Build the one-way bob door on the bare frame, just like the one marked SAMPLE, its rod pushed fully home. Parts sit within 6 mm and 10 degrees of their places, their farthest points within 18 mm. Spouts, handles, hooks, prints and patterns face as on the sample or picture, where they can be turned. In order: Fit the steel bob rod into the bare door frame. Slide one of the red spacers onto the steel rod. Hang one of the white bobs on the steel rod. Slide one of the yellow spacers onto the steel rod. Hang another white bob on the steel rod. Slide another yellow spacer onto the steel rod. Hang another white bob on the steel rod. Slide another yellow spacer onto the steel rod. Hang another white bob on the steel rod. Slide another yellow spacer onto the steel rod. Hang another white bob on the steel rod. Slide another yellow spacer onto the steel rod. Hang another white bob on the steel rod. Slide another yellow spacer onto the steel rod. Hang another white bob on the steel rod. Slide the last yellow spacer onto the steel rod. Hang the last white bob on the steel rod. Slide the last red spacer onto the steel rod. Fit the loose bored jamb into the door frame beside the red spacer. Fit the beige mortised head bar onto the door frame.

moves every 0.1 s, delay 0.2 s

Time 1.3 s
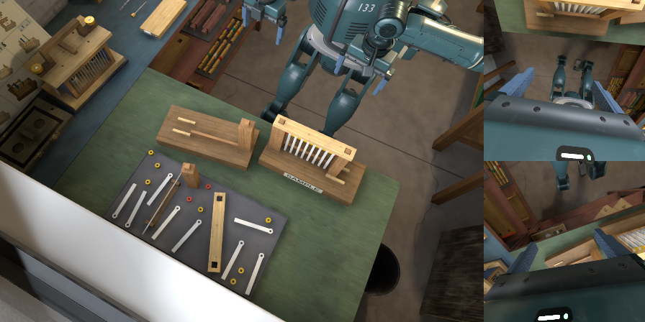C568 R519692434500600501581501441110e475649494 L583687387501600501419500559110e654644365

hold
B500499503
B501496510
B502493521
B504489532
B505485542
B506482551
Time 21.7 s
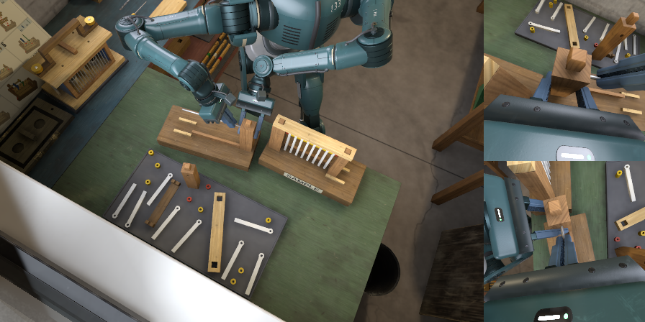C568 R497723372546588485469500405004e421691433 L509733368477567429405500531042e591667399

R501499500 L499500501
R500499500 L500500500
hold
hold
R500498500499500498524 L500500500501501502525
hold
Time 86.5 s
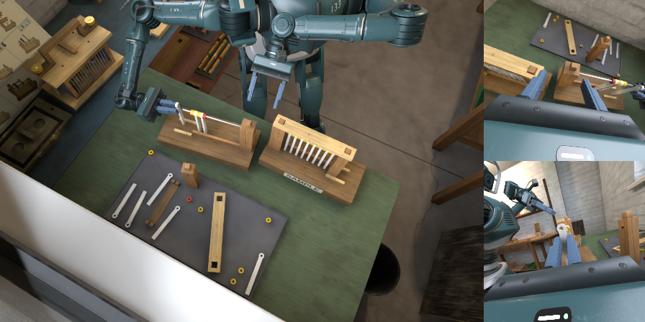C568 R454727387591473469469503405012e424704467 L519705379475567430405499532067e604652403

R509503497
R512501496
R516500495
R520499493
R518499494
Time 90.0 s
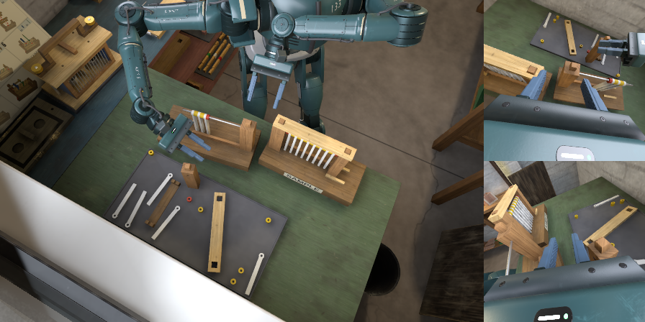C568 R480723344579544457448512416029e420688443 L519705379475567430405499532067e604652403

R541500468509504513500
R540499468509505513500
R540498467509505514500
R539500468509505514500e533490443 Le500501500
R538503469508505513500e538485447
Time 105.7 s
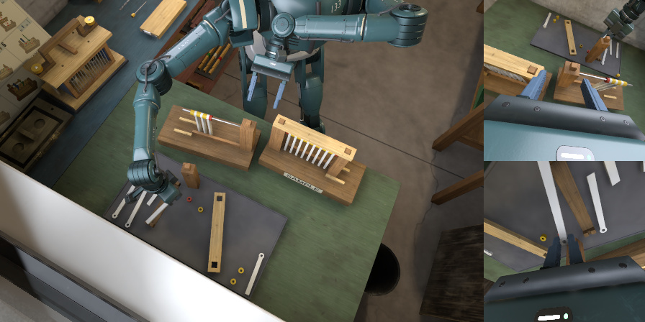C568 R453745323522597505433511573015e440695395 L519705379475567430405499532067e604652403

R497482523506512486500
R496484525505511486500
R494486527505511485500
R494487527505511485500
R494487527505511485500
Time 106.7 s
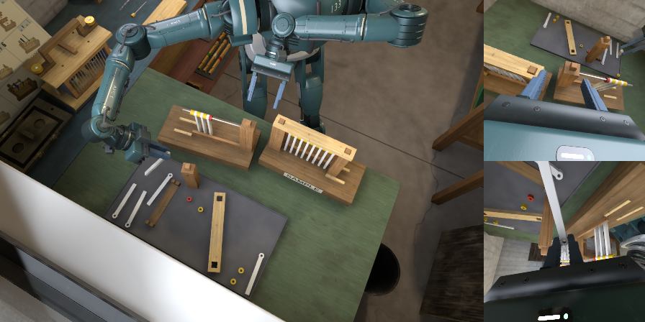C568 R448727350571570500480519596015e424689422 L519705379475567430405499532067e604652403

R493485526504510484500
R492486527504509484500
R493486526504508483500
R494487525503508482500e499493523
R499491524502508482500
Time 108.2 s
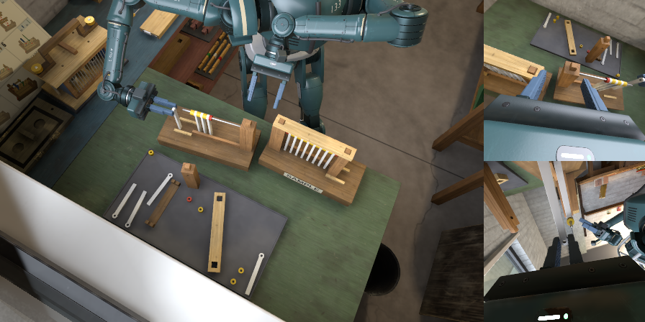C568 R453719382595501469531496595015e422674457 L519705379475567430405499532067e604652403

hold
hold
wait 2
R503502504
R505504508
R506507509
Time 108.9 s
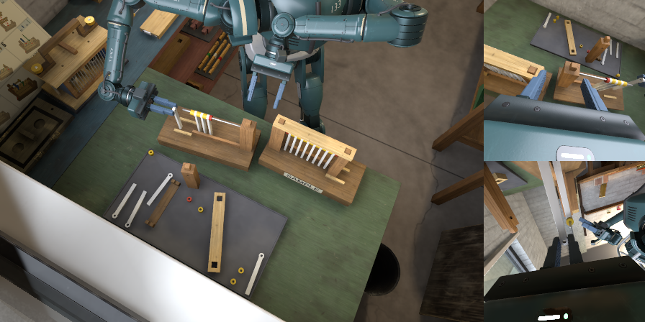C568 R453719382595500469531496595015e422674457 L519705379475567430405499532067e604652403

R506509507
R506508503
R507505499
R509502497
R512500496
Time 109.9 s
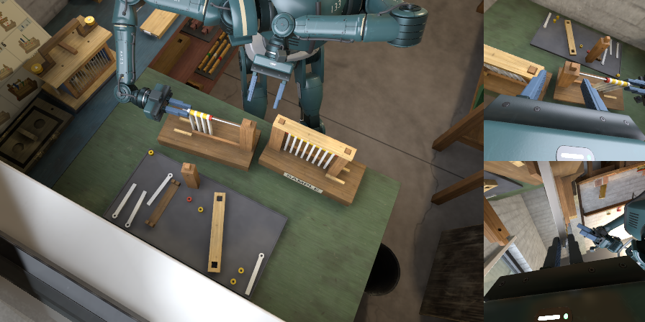C568 R464723383595500469531496595015e422674457 L519705379475567430405499532067e604652403

hold
hold
hold
hold
R500500500499500500513
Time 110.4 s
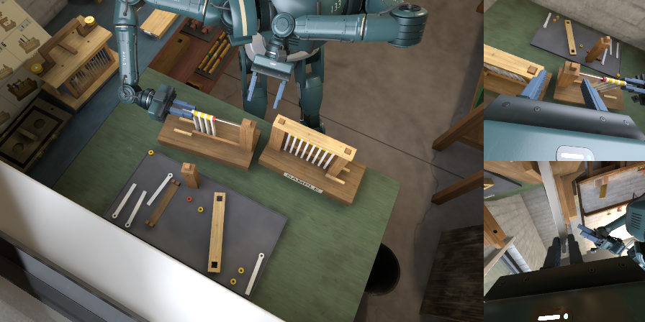C568 R467723382595500469531496595015e422674457 L519705379475567430405499532067e604652403

hold
R500500500500500500500
hold
hold
R497500501
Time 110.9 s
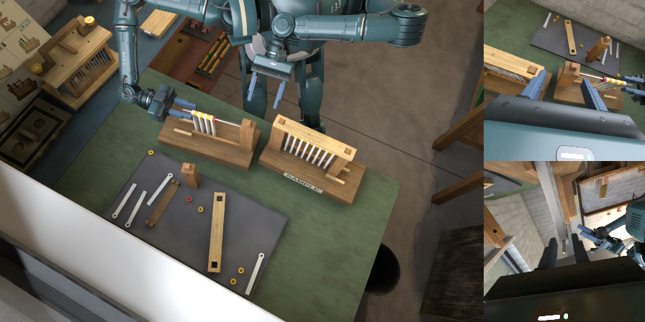C568 R467723382595500469531497595028e422674457 L519705379475567430405499532067e604652403

R493500502
R488497504500499502500e501499507
R485493506500498505494
R484489505499496509500
R485487503498494513500
R484489498498492516500
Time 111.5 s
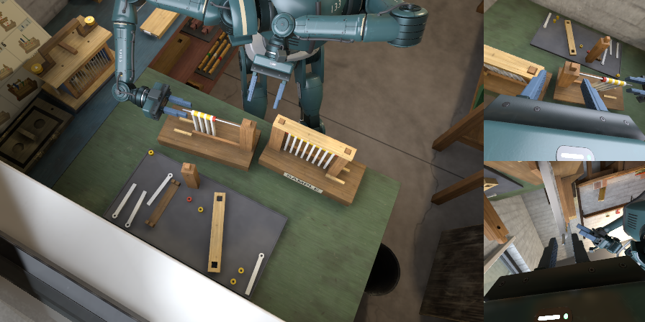C568 R462721384596504471530498596025e422673459 L519705379475567430405499532067e604652403

R483493493498492517500
R482499488498492517500
R480504484498492517500
R478506482498491517500
R477506482498491517500
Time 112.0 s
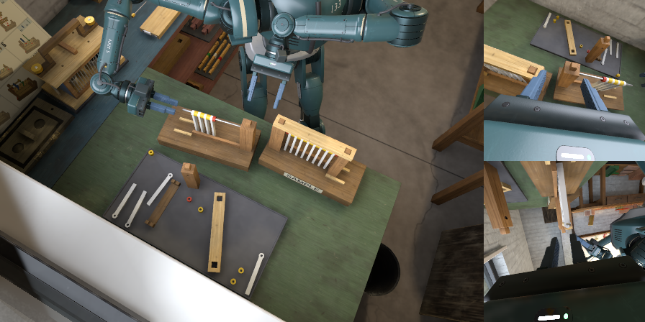C568 R453717382594530483515508599022e423670457 L519705379475567430405499532067e604652403

R478507483498492517500
R479510484498492517500
R481515487498492517500
R484521490498491517500
R487525493498491518500e499510487
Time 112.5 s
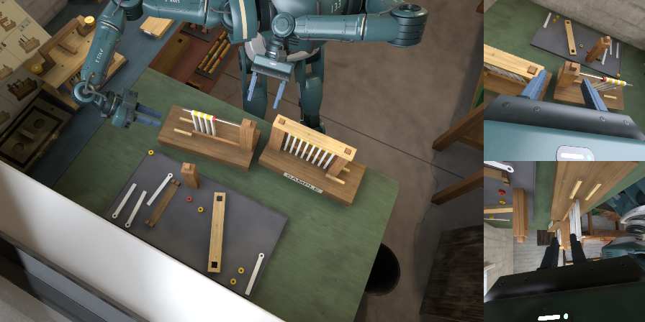C568 R441721372581558496495514599022e421674444 L519705379475567430405499532067e604652403

R489529494499492518500
R489530495499492517500
R489530495499491517500
R489530495499492518500
R488529495499492518500
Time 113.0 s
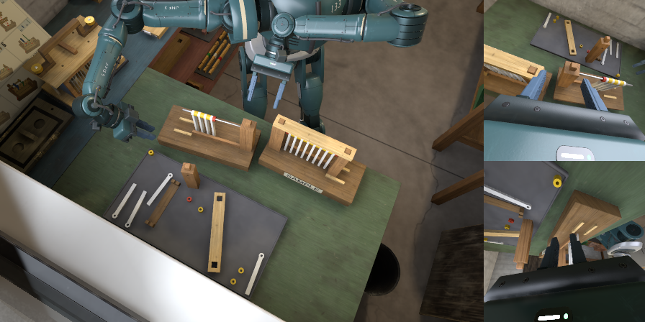C568 R433735368558581506474511596022e421678437 L519705379475567430405499532067e604652403

R489526495499492516500
R490523496499493514500
R493518497499495511500
R496511498500497507500
R498505499500499503500
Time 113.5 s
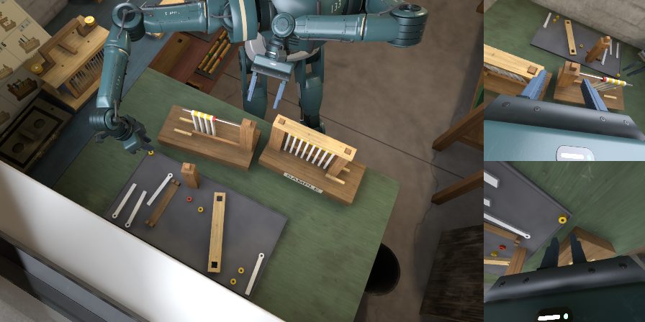C568 R427750366530595511457503590022e421681433 L519705379475567430405499532067e604652403

hold
hold
R500500500
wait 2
R500504500
R500509500
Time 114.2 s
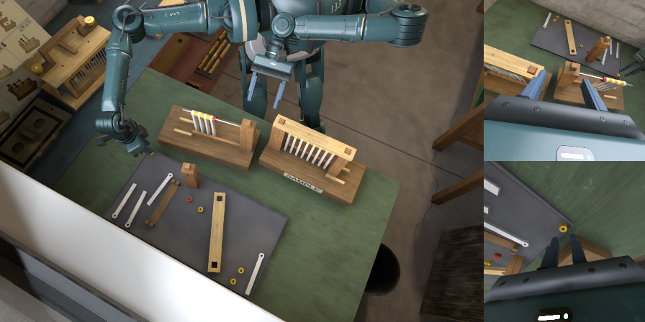C568 R426753365524596512455500589022e422682432 L519705379475567430405499532067e604652403

R500515500500499501500
R500519500
R500518500500500500500
R500512500
R499506501
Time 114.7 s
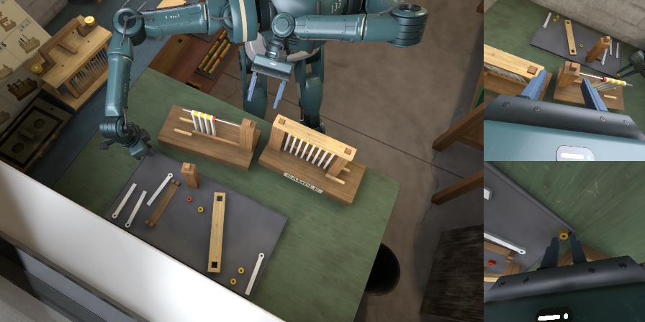C568 R426760365523597512454500589022e422683431 L519705379475567430405499532067e604652403

R499503502
R498501504
R497502506
R497502506
R497502505
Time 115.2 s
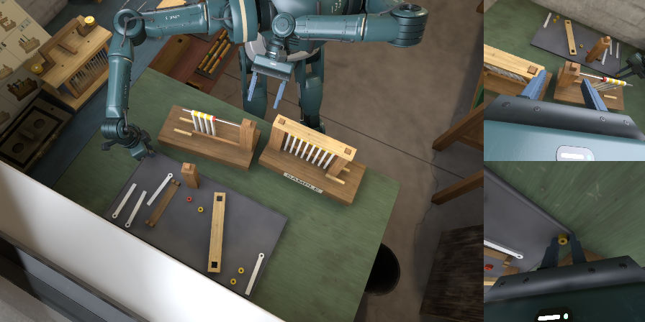C568 R426762366523597512454500589022e422683430 L519705379475567430405499532067e604652403

hold
R499503502
hold
R499502501500500500478
hold
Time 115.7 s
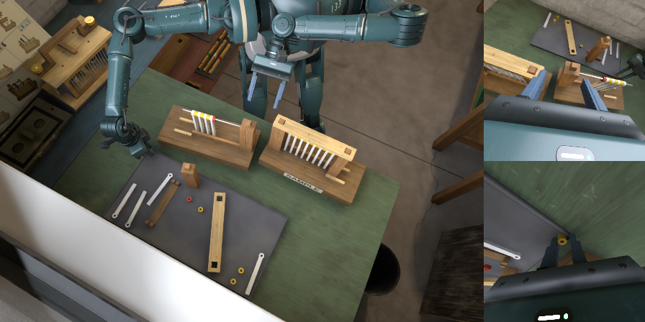C568 R425762367523597511454501589023e422682431 L519705379475567430405499532067e604652403

hold
R499503502
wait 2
R499498503
R500493503501499499500
R502485504500498497500
R505479505499496493500
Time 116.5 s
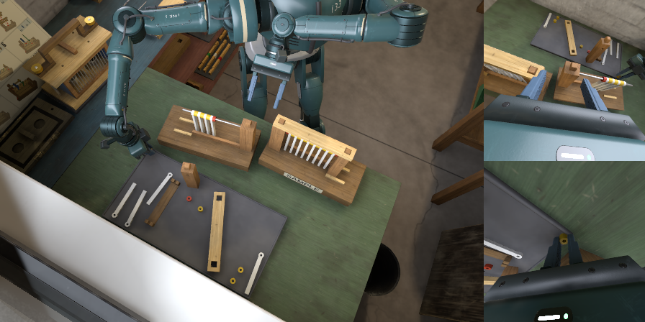C568 R425762367524597511454501589015e422682432 L519705379475567430405499532067e604652403

R508480505497494489500
R510483507496492486500
R511485508496491484500
R511485509496491484500
R511486509496491484500
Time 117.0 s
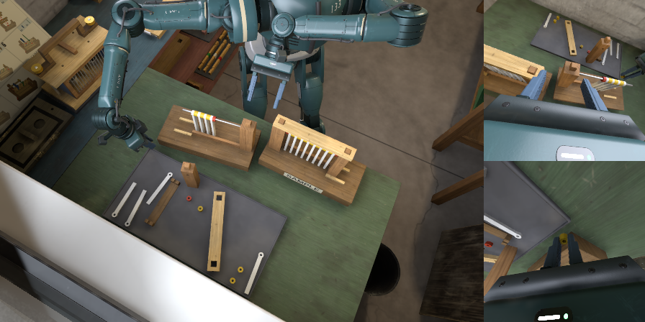C568 R428753370537592510447512584015e421679435 L519705379475567430405499532067e604652403

R511486509495491484500
R511486509494491484500
R511485508493492484500
R511486508491493485500
R510486508490494485500
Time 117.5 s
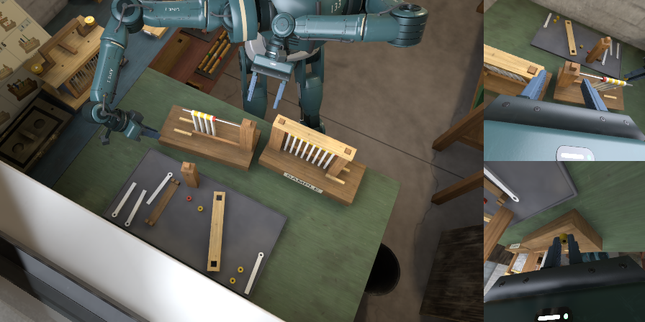C568 R434745375561578511441536573015e421678438 L519705379475567430405499532067e604652403

R510485508490495485500e499501509
R511485508490495485500
R511485509490494485500
R510485509490495485500
R509485508489496485500
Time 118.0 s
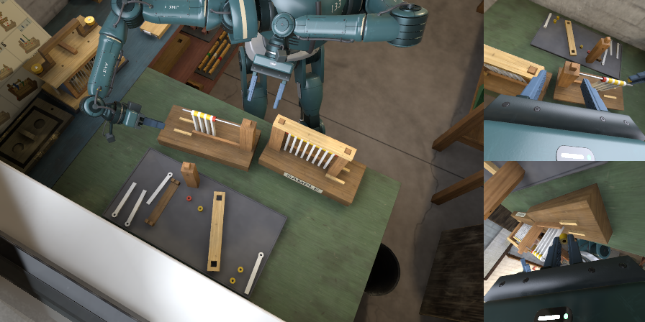C568 R440737379580559506448564557015e421677442 L519705379475567430405499532067e604652403

R509485508488496486500
R509484508487498487500
R509484508486499487500
R509486508486499487500
R509487507486500487500
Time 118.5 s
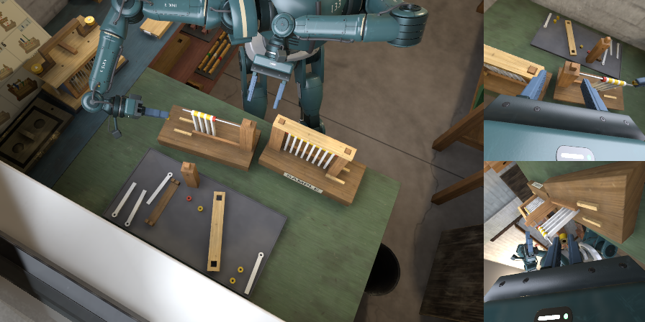C568 R445728384593537502465586537015e421676446 L519705379475567430405499532067e604652403

R510490507486500487500
R511494507486500487500
R511498506488500488500
R510500505490500490500
R507502504493500494500
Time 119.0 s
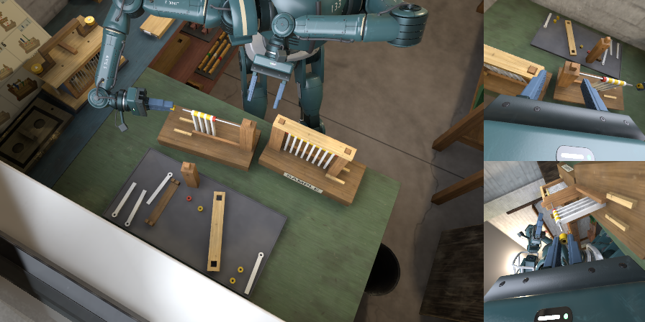C568 R451722388599512496489599512015e421677450 L519705379475567430405499532067e604652403

R504502502495500497500
R502501501
R501500501499499499500
hold
hold
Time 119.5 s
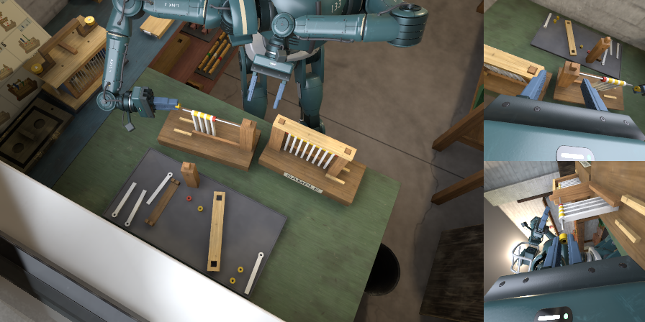C568 R454723389600501495499600500015e421678450 L519705379475567430405499532067e604652403

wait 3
R501501496
R502501493501500501500
R504501493
R506501494
R509500495
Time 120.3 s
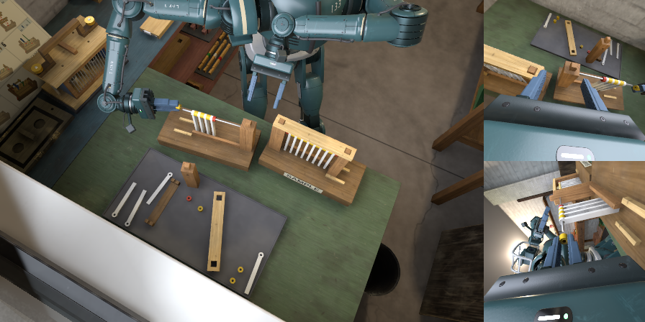C568 R455723388600501496499600500015e420679449 L519705379475567430405499532067e604652403

R512500496
R516500495
R519499494
R517499494
R512500496
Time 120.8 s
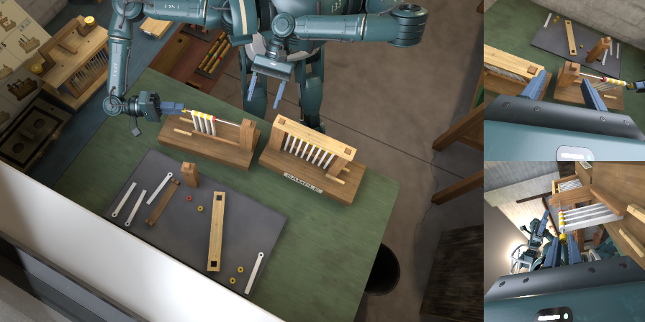C568 R460723385600501496499600500015e420679448 L519705379475567430405499532067e604652403

R507500498
hold
R500500500
hold
R499500500500500500514
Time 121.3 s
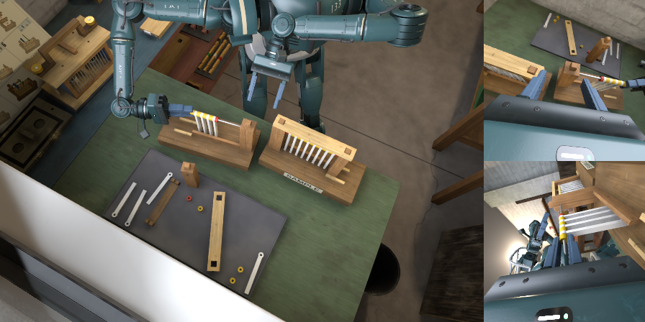C568 R466723384600501496499600500015e420679447 L519705379475567430405499532067e604652403

hold
hold
hold
hold
R497500500
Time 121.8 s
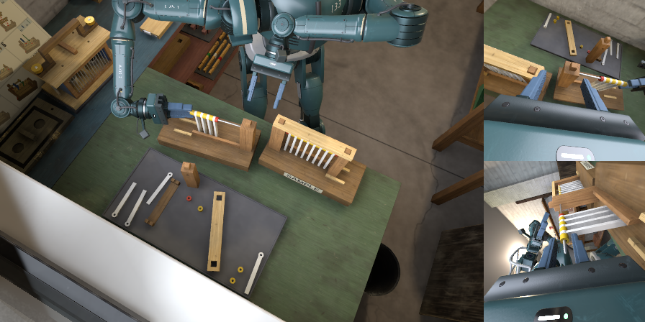C568 R466723384600501496499600500029e420679447 L519705379475567430405499532067e604652403

R492500501
R485499502501500503500
R479498503502500506500
R478497503503499510500
R479498501504498513500
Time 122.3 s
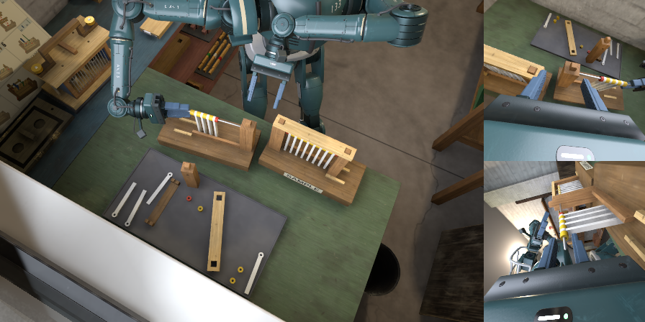C568 R462723384600503496497600501029e420679448 L519705379475567430405499532067e604652403

R484503496506497516500e500500500
R490508491506497517500
R494513485506497517500
R496517482506497518500
R497518481505498518500
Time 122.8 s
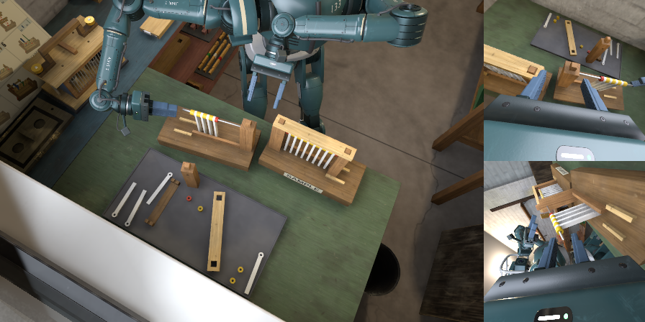C568 R453724383596528501472596508029e421677448 L519705379475567430405499532067e604652403

R497518480504499518500
R496518480503499519500
R496518479502500519500
R495517479502500519500
R495517480501500519500
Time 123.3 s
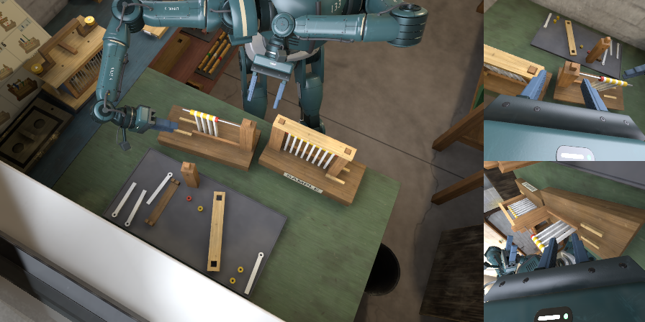C568 R451733372581558508441580514029e421680439 L519705379475567430405499532067e604652403

R495517479500500519500
R495517479500501519500
R495517479499501518500
R495516479497501518500
R494516478496501519500
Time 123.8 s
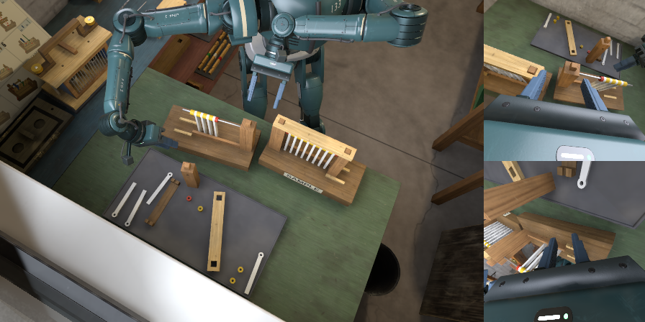C568 R448743361556583509417554516029e422685430 L519705379475567430405499532067e604652403

R494515478495501519500
R495514480495501517500
R495512482495501514500
R496509487496501510500
R498505492498500507500
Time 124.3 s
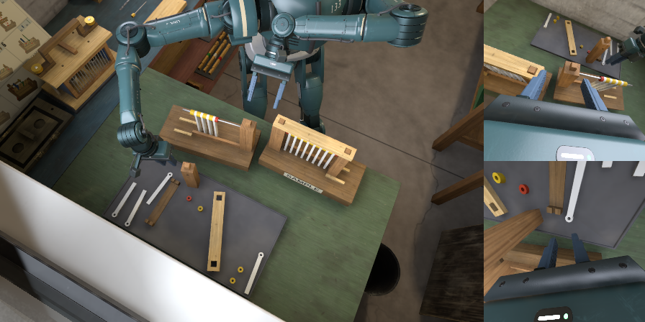C568 R445751349525597502404524514029e424689423 L519705379475567430405499532067e604652403

R499502497499500504500
R500501499
hold
hold
R500500500
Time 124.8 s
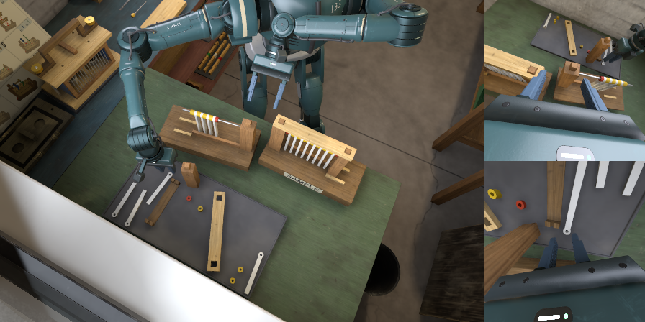C568 R444754345514599498402514514029e424690421 L519705379475567430405499532067e604652403

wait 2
R500504500
R500509501
R500516501
R500520501
R500517501
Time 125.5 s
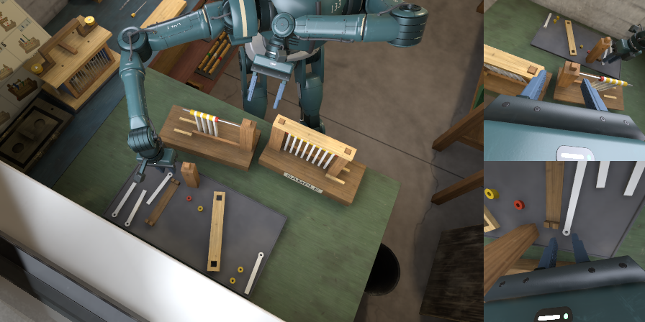C568 R444756346514599498402514514029e424691421 L519705379475567430405499532067e604652403

R499512501
hold
hold
R500501500500500500472
hold
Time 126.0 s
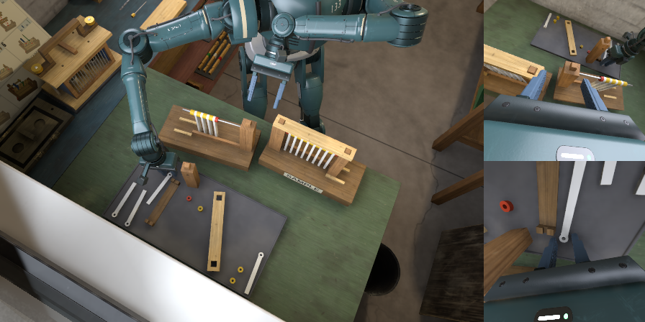C568 R444763346514599498402514514029e425692420 L519705379475567430405499532067e604652403

hold
hold
hold
hold
R500497500
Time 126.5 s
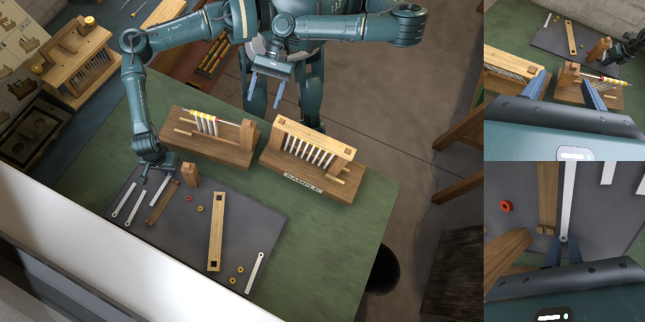C568 R444763346514599498402514514015e425692420 L519705379475567430405499532067e604652403

R500491501501501499500
R501484504502503496500
R501480507502504493500
R502481510503506489500
R502483512505509487500
R503485514506510485500
